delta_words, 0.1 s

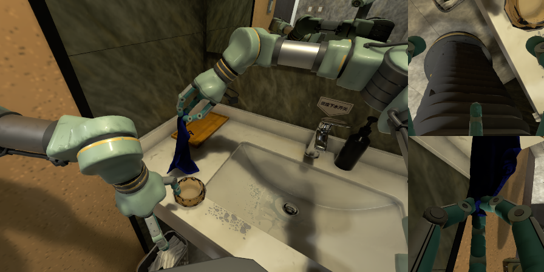R -55 257 464, -66 75 5, -20 -11 -97, 4, tips 0 -6 147, 10 7 148, -8 9 148. L -110 397 232, 10 99 14, 59 -17 79, 124, tips 0 70 146, 61 -35 147, -61 -35 147. Base. Head -10 36. Camera 504, 0 59 81, 100 0 0

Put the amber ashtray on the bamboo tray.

R right 16 up 13 away 19 tipaway 5 ccw 3 tipright 3 open 8t500519488i477485483m520484485 L right 13 down 2 away 26 tipnear 2 cw 1 tipleft 1 close 9t500498500i498501500m502501500
